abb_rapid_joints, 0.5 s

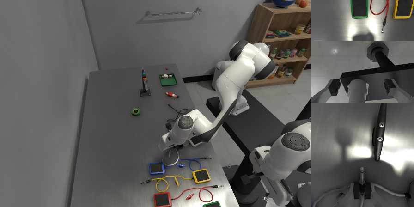R joints 62 37 -38 115 11 41 103, 603 -137 26, 4 -27 -96, -99 -12 0, 9. L joints 24 -29 -8 158 -5 51 10, 403 262 202, 0 0 -100, -17 -99 0, 80. Camera 913 454 974, -23 -69 -69, -94 33 -1
T_ROB_R: MoveAbsJ [62.4,37.5,-38.0,115.0,11.2,40.5,103.5], vmax, fine, tool0;
T_ROB_R: g_MoveTo 9.1;
T_ROB_L: MoveAbsJ [24.1,-29.0,-8.5,158.3,-5.5,50.6,10.2], vmax, fine, tool0;
T_ROB_L: g_MoveTo 79.7;

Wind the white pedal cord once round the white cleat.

T_ROB_R: MoveAbsJ [58.7,36.6,-37.1,116.4,10.1,37.2,95.5], vmax, fine, tool0;
T_ROB_R: g_MoveTo 0.1;
